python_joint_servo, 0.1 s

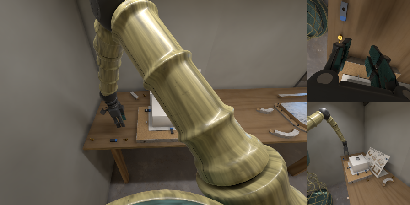R joints 129 -16 13 97 -12 -35 137, 726 -8 954, -3 -13 -99, 96 -28 1, 45. Torso joints 752. Base. Head -19 41. Camera 130 -27 1608, 71 -24 -66, -32 -95 0
arm.servo_j([2.244, -0.278, 0.219, 1.697, -0.207, -0.605, 2.386])
arm.gripper.move(0.045)
torso.move(0.752)
base.move(0.000, 0.000, 0.000)
head.move(-0.329, 0.720)

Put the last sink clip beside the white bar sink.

arm.servo_j([2.216, -0.320, 0.266, 1.703, -0.222, -0.568, 2.464])
